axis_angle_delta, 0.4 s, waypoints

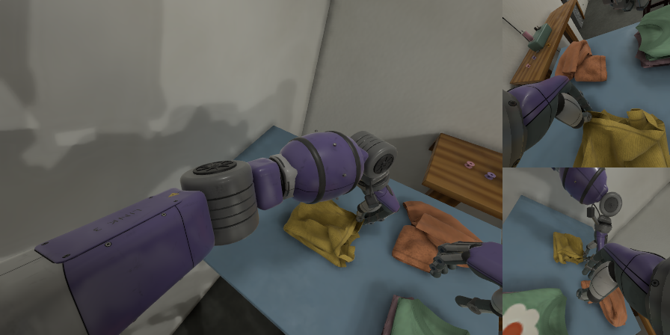R 298 -303 142, 8 4 -100, 88 47 9, 31, tips 15 24 124, 21 70 125, 4 70 125, -12 70 121. L 466 -227 43, -2 21 -98, -10 97 21, 0, tips 14 -43 122, 20 -54 125, 4 -57 125, -13 -59 123. Base. Head 8 48. Camera 152 11 544, 66 9 -74, 14 -99 0

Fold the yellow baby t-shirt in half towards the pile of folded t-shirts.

right position: 0.0 0.0 0.0; rotation: 0.29 -0.25 0.92 0.7; gripper: 3.1; thumb: 0.0 -0.1 0.0; index: 0.0 0.0 0.0; middle: 0.0 0.1 0.0; ring: 0.0 -0.1 0.0
left position: 0.1 -0.5 0.3; rotation: -0.98 -0.19 -0.06 0.1; gripper: 2.9; thumb: 0.1 1.8 0.2; index: 0.1 -1.4 0.0; middle: 0.0 -1.1 0.1; ring: 0.1 -0.9 -0.1
head: 0.2 -0.1
